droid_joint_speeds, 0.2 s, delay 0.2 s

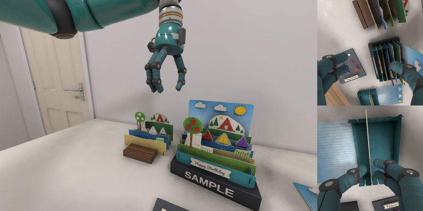R joints 85 66 -76 113 92 -83 -119, 410 -204 111, -6 -1 -100, -100 -7 6, 11, tips 0 -14 146, 12 13 147, -12 13 146. L joints 94 69 -61 106 102 -100 -129, 440 218 267, 0 0 -100, 99 -16 0, 72, tips 0 44 143, 12 -46 144, -12 -45 144. Torso joints 473. Base. Head 38 12. Camera 182 57 279, 77 60 -21, 61 -79 0

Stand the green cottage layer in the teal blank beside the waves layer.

[0.00, 0.00, 0.00, 0.00, 0.00, 0.00, 0.00, 0.92, 0.000, 0.000, 0.000, 0.000, 0.000, 0.000, 0.000, 0.000, 0.000, 0.00, 0.00, 0.00, 0.00, 0.00, 0.00, 0.00, 0.00, 0.000, 0.012, 0.002, 0.000, -0.021, -0.003, 0.000, -0.019, -0.002, 0.000, 0.000, 0.000, 0.00, 0.00, 0.00]
